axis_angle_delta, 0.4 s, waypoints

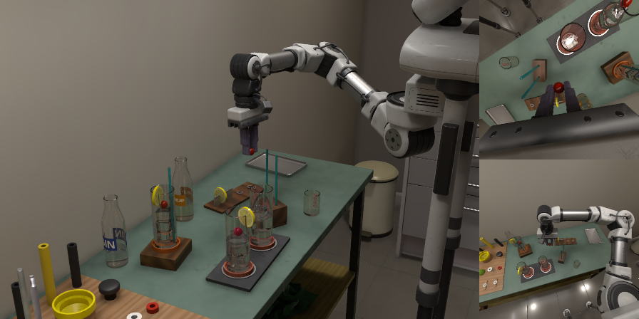R 613 200 1100, -6 2 -100, 25 97 0, 20. Base. Camera -78 1536 1701, 44 -81 -39, -88 -47 -1

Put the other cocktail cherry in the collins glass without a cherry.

position: -5.6 5.9 -2.9; rotation: -0.26 -0.95 -0.16 2.6; gripper: 1.8
base: 0.0 0.0 0.0
